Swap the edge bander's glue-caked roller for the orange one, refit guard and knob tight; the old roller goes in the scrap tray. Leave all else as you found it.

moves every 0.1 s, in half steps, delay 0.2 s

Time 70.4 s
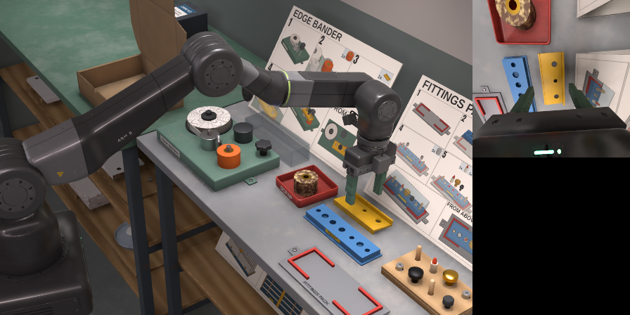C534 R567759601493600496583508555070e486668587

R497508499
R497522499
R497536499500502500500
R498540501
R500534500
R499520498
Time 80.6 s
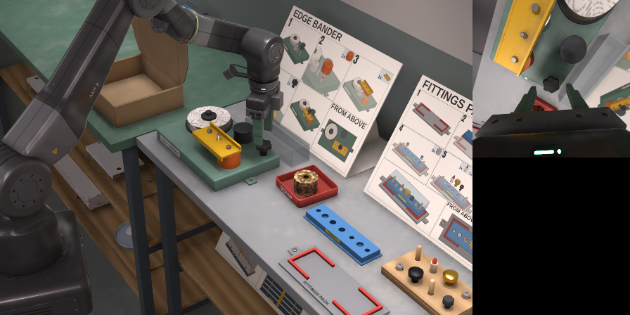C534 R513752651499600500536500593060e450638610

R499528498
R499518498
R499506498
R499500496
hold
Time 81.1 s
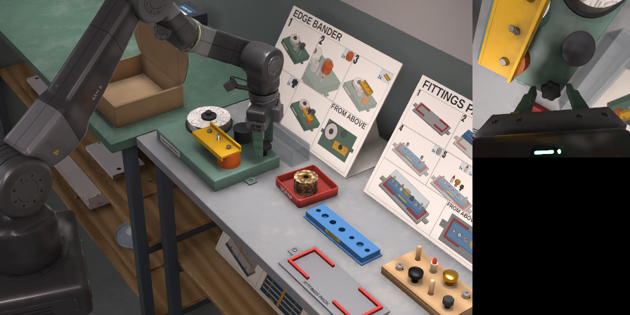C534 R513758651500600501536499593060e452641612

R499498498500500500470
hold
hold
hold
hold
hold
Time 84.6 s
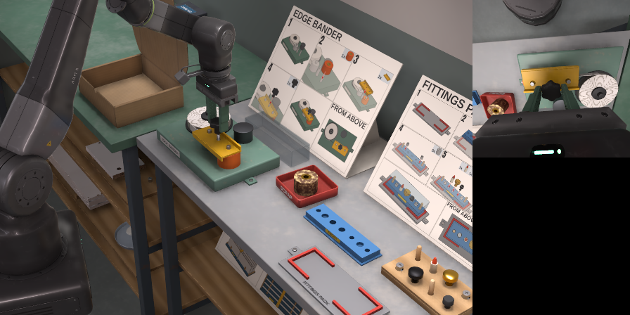C534 R486743652500600500444500583040e433624606

hold
R499500496500498500500
R501504496
R501506496
R499506498
R497508499
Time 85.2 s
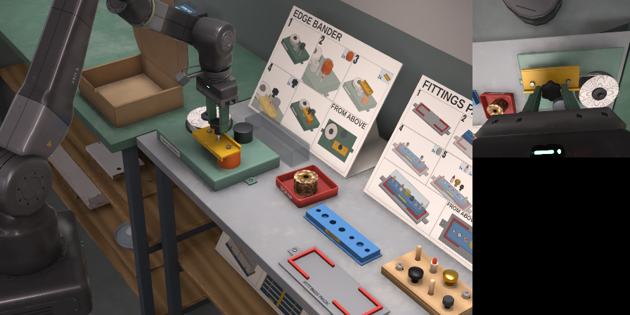C534 R486744652500600500443500582040e433624606

R497508499
R499504496
hold
hold
hold
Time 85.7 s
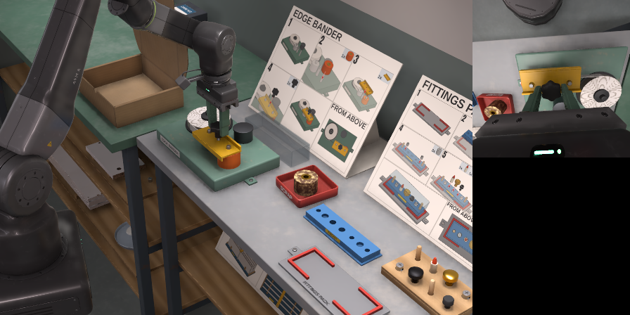C534 R486746652500600500443500582040e434625607

R499504498
R499508498500508500500
R499506498500546500500
R499502498499584498500
R499502498499602498500
R499502498500608500500
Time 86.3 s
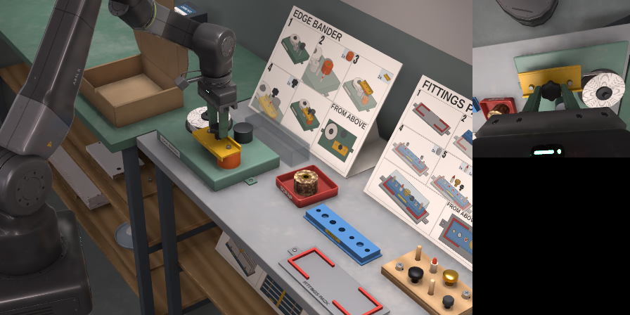C534 R486747652500600500464500593040e434626608

R499502498500608500500
R499502498499606498500
R499502498499606498500
R499502498500608500500
R499502498500608500500
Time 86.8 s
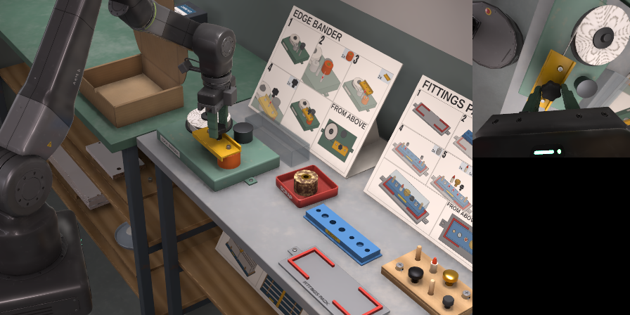C534 R486747652500600500560500580040e434626608

R499502498500608500500
R499502498500606500500
R499502498499606498500
R499502498499608498500
R502502499502608499500
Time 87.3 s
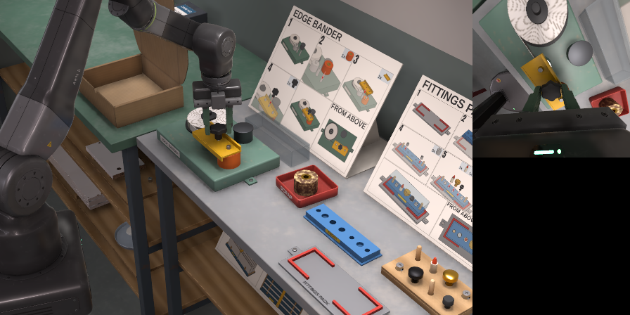C534 R486747652500600499600500491040e434626608

R502502499501608497500
R502502499499608498500
R502502499500606500500
R501502497499606498500
R501502497499608498500
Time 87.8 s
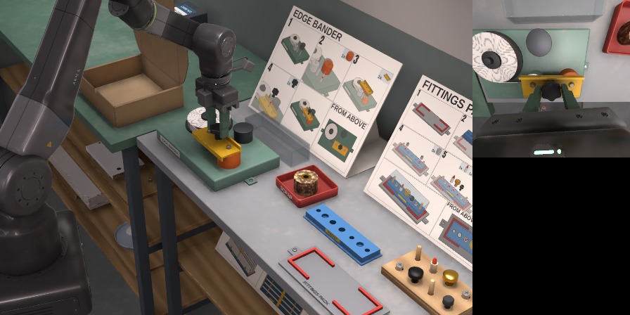C534 R486747652499600500544500410040e434626608

R501502497499608498500
R501502497499606498500
R501502497500606500500
R501502497500608500500
R501502497499608498500
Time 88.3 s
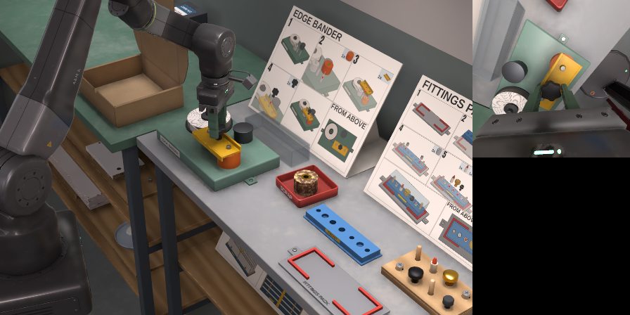C534 R486747652499600500448500415040e434626608

R501502497500608500500
R501502497500608500500
R501502497500606500500
R501502496500598500512
R501502496500562500500
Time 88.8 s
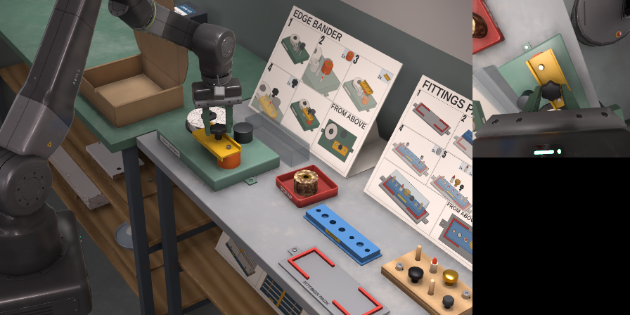C534 R486747652500600500400500500040e434626608

R501502496500522500500
hold
R499498498500494500500
R497496499500456500500
R497498499500416500500
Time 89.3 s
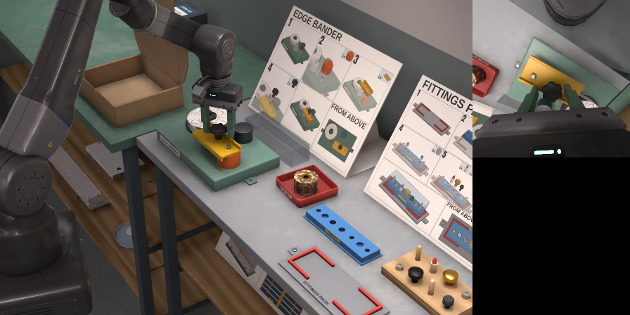C534 R486748652500600500407500536052e434626608

R497498499500398500500
R499498498500396500500
R499498498502396499500
R499498498502396499500
R499498496500396500500
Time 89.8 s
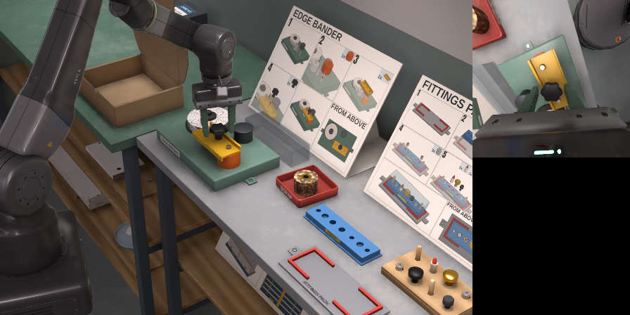C534 R486747652500600500410500456052e434626608

R499498496498394501500
R499498498500394500500
R497498499500396500500
R499496496500396500500
R499498498500396500500
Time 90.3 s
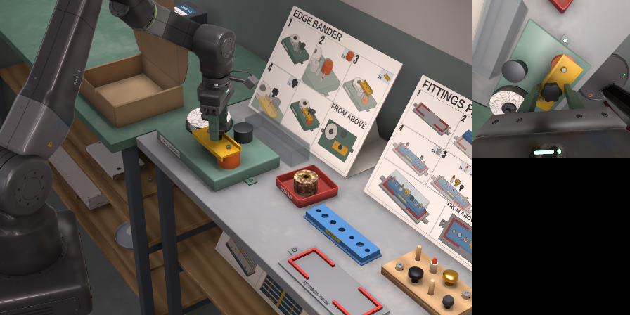C534 R486747652500600500490500401052e434626608

R499498498500396500500
R499498498500394500500
R499498498500394500500
R499498498500396500500
R497498499500396500500
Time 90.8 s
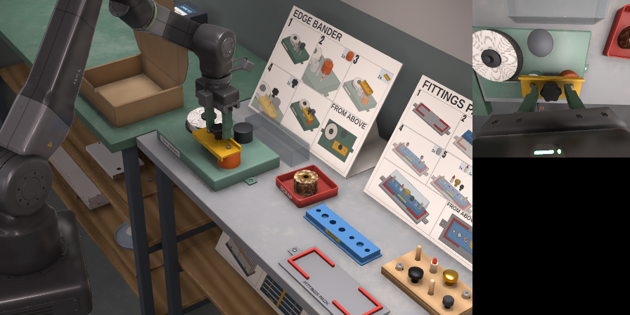C534 R486747652500600500579500438052e434626608

R497498497500396500500
R499498496500396500500
R499498498500396500500
R499498498500396500500
R499498498500396500500
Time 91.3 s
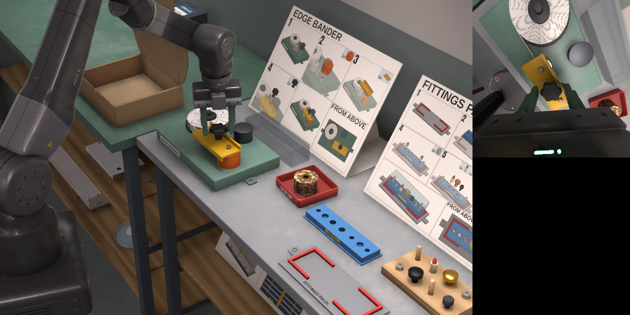C534 R486747652500600500594500533052e434626608

R499498498500394500500
R499498498500394500500
R499498498500396500500
R499498496502404499500
R499498496502440499500
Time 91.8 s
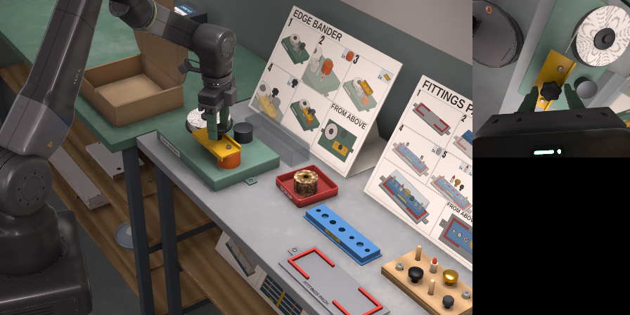C534 R486747652500600499522501598052e434626608

R499498498500480500500
hold
R497498499500500500478
hold
hold
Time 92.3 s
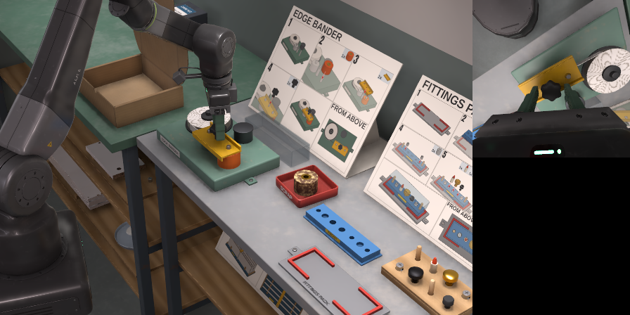C534 R486747652500600500486500599052e434626608

hold
hold
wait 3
R499498498500546500500
R499498498500590500500
R499498498502604499500
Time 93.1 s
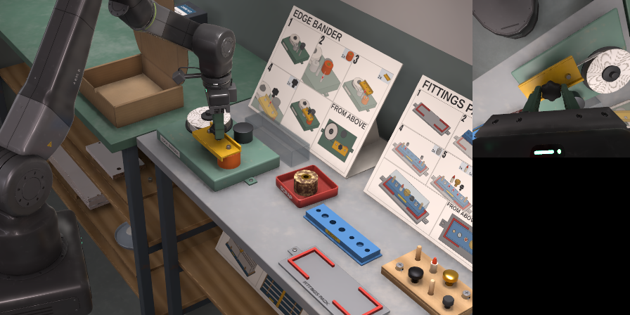C534 R486747652500600500490500600040e434626608

R499498498500604500500
R499498498500604500500
R499498498499604498500
R499498498499604498500
R499498498502606499500
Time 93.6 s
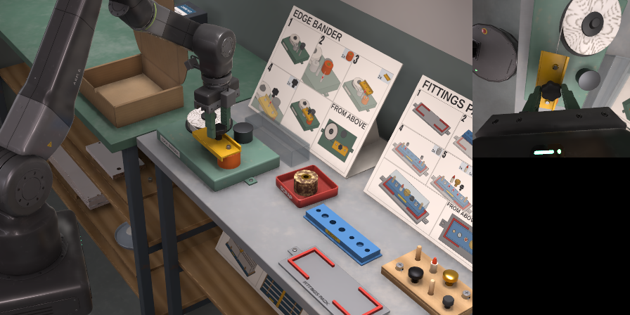C534 R486747652500600500578500562040e434626608

R499498498502606499500
R499498498500604500500
R499498498500604500500
R501498497499606498500
R501498497499606498500
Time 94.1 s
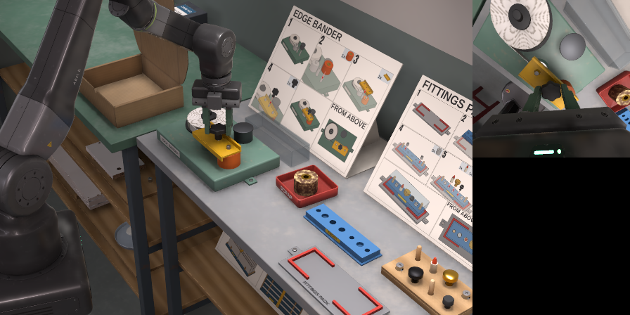C534 R486747652499600499595501468040e434626608

R501498497501604497500
R501498497499604498500
R501498497499604498500
R501498497499604498500
R501498497499606498500
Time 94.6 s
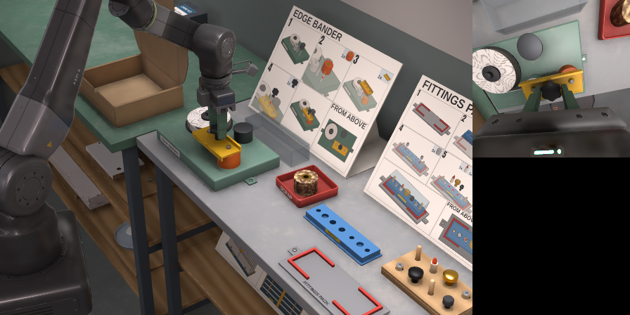C534 R486747652499600500523500403040e434626608

R501498497499606498500
R501498497500604500500
R501500497500604500500
R501500497500604500500
R501500497500604500500
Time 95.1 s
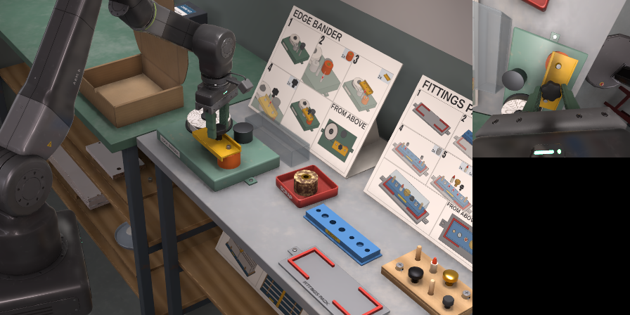C534 R486747652499600501430500429040e434626608

R501500497500606500500
R501500497500606500500
R501500496500598500512
R501500496500560500500
hold
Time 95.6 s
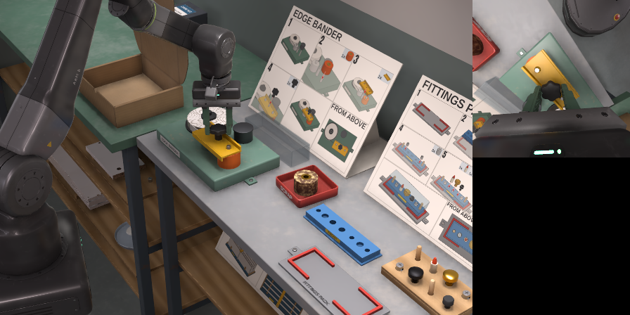C534 R486747652500600501402500521040e434626608

hold
hold
R497498499500500500500
R497498499500492500500
R497498499500454500500
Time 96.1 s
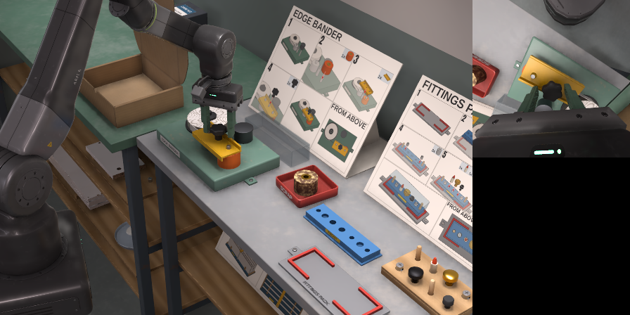C534 R486747652500600501407500537052e434626608

R499498496500416500500
R499498496500400500500
R499498498500396500500
R499498498500394500500
R499498498500396500500
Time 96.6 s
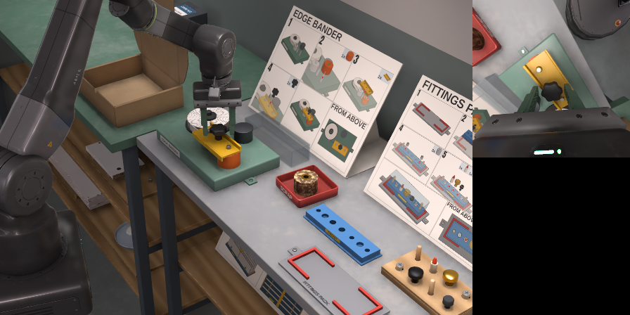C534 R486747652500600500403500475052e434626608

R499498498500396500500
R497498499500396500500
R497498497500396500500
R499498496500394500500
R499498498500394500500
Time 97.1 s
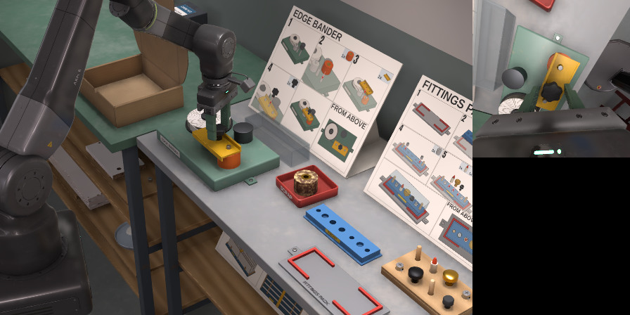C534 R486747652500600500469500405052e434626608

R499498498500396500500
R499498498500396500500
R499498498500396500500
R499498498500396500500
R499498498500396500500
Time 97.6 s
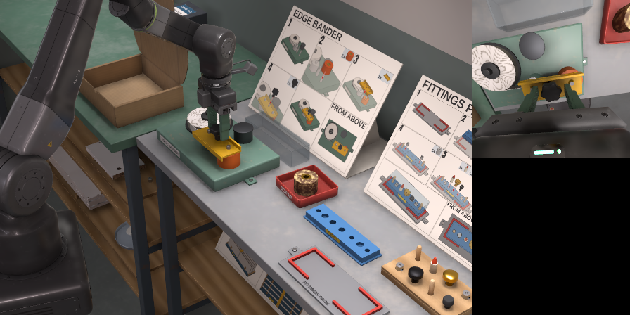C534 R486747652500600500564500424052e434626608

R499498496500396500500
R499498496500394500500
R499498498500394500500
R499498498500396500500
R497498499500396500500
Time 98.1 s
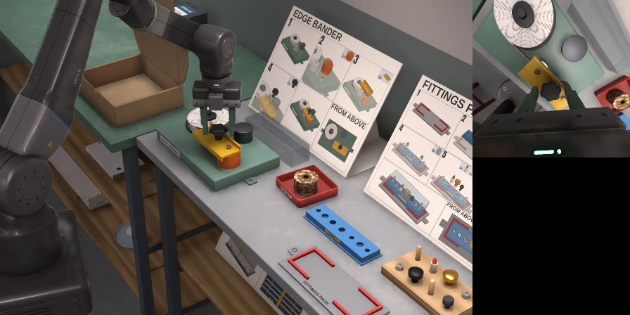C534 R486747652500600500599500514052e434626608

R497498499500396500500
R499498498500396500500
R499498498500396500500
R499498498500396500500
R499498496502402499500
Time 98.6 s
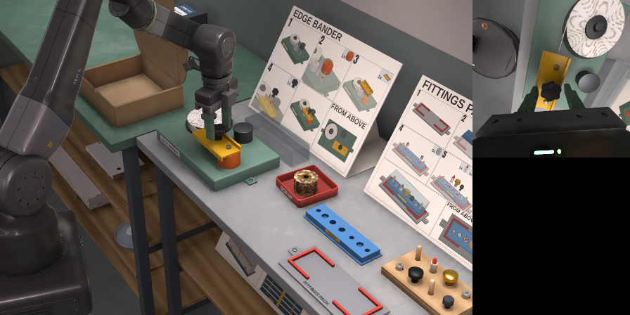C534 R486747652500600499542501591052e434626608

R499498496502440499500
R499498498500480500500
hold
R499498498500500500478
hold
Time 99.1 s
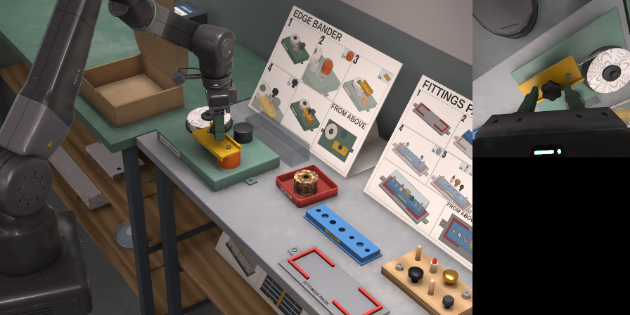C534 R486747652500600500486500599052e434626608

hold
hold
hold
hold
hold
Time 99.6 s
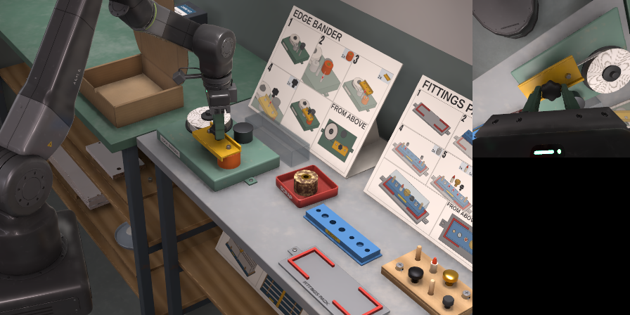C534 R486747652500600500486500599040e434626608

hold
R497498497500546500500
R497500497500590500500
R497500499500602500500
R497500499500604500500
R499500498502606499500
R499500498502604499500
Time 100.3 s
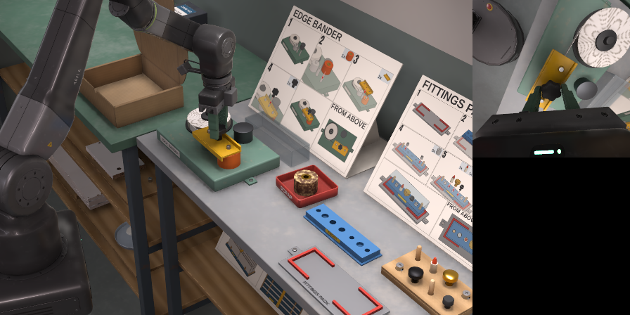C534 R486747652500600500556500583040e434626608

R499500498500604500500
R500500500500606500500
R500500500499606498500
R500500500499604498500
R500500500502604499500
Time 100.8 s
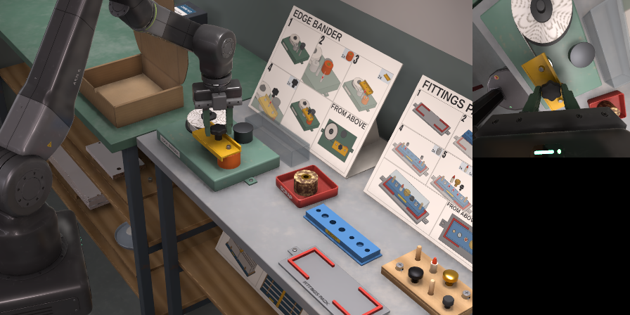C534 R486747652500600499600500497040e434626608

R500500500501604497500
R502500499501604497500
R502500499501606497500
R502500499499606498500
R502500499499604498500
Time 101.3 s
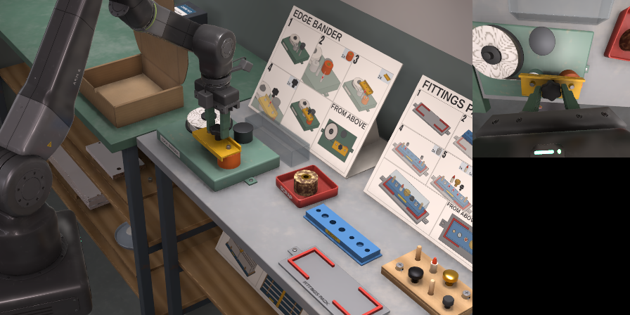C534 R485747652499600500551500414040e434626608

R504500499499604498500
R504500499499604498500
R503500497499606498500
R503500497499606498500
R503500497499604498500
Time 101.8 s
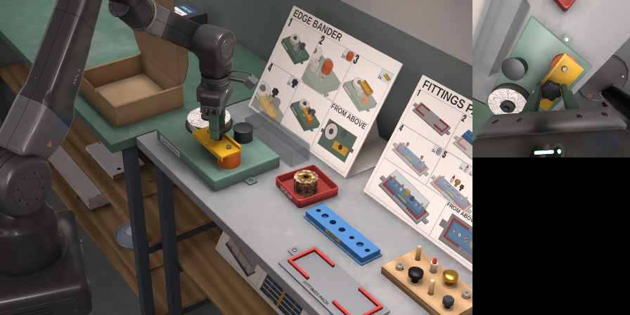C534 R485747652499600501454500411040e434626608

R503500497497604499500
R502500495498604501500
R501500496500604500500
R501500496500606500500
R501500496500598500512
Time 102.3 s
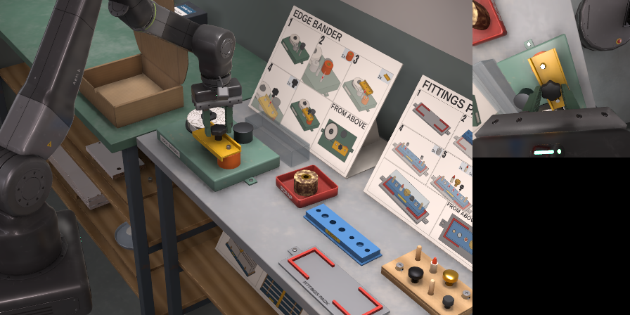C534 R486748652500600501400500491040e434626608

R501500496500560500500
R501500496500520500500
hold
R499498496500492500500
R497498497500454500500
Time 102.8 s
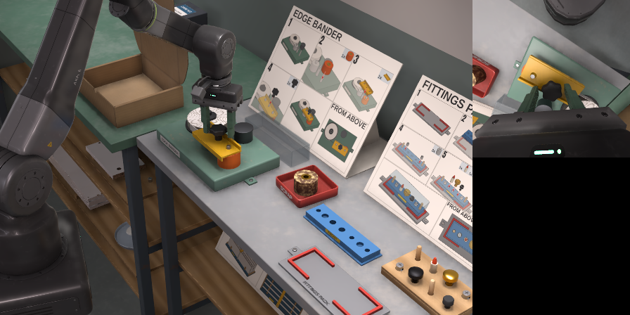C534 R486748652500600500407500537052e434626608

R497498499500416500500
R497498499500398500500
R499498498500396500500
R499498498500396500500
R499498498500396500500
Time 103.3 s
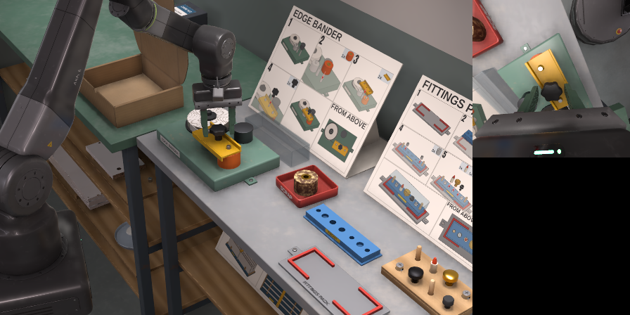C534 R486748652500600500406500465052e434626608

R499498498500396500500
R499498496500394500500
R499498496500394500500
R499498498500396500500
R499498498500396500500
